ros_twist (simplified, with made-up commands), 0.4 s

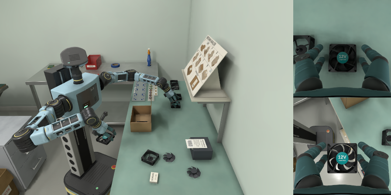R 379 -167 945, 0 47 -88, 100 0 0, 76, tips 19 -46 131, 19 46 131, -19 46 132, -19 -46 132. L 572 526 837, 52 23 -82, 40 -91 0, 91, tips 19 54 131, 19 -54 131, -19 -54 131, -19 54 131. Base. Camera 1016 -862 1698, -40 77 -49, 89 45 -3

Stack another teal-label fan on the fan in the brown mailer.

right_twist: {linear: {x: 0.000, y: 0.000, z: 0.000}, angular: {x: 0.00, y: 0.00, z: 0.00}}
right_gripper: {position: 0.075}
right_thumb: {thumb_x: 0.000, thumb_y: 0.000, thumb_z: 0.000}
right_index: {index_x: 0.000, index_y: 0.000, index_z: 0.000}
right_middle: {middle_x: 0.000, middle_y: 0.000, middle_z: 0.000}
right_ring: {ring_x: 0.000, ring_y: 0.000, ring_z: 0.000}
left_twist: {linear: {x: 0.004, y: 0.002, z: -0.011}, angular: {x: 0.00, y: 0.00, z: 0.00}}
left_gripper: {position: 0.092}
left_thumb: {thumb_x: 0.000, thumb_y: 0.000, thumb_z: 0.000}
left_index: {index_x: 0.000, index_y: 0.000, index_z: 0.000}
left_middle: {middle_x: 0.000, middle_y: 0.000, middle_z: 0.000}
left_ring: {ring_x: 0.000, ring_y: 0.000, ring_z: 0.000}
cmd_vel: {linear: {x: 0.000, y: 0.000}, angular: {z: 0.000}}
